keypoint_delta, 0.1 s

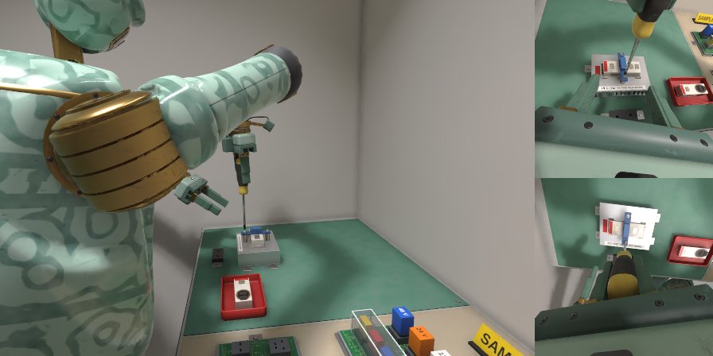R -70 164 848, 6 100 3, 45 0 -90, 29. L -140 246 862, 82 56 -10, -12 0 -99, 70. Base. Camera 388, -1 19 98, 100 3 0

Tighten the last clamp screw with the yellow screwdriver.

R502500498501499473490499538 L500500500 B500500500
